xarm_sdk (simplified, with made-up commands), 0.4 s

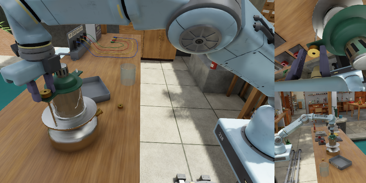R 729 7 234, 0 0 -100, -31 -95 0, 33. Base. Camera 504 343 460, -1 -84 -55, -100 -2 5
arm.set_servo_cartesian([729.2, 7.3, 233.7, 179.9, -0.3, -18.1])
arm.set_gripper_position(391)
base.move(0.0, 0.0, 0.0)

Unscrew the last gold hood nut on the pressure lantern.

arm.set_servo_cartesian([729.2, 7.1, 233.7, 179.9, -0.6, -18.2])
arm.set_gripper_position(202)
base.move(0.0, -0.1, 0.0)
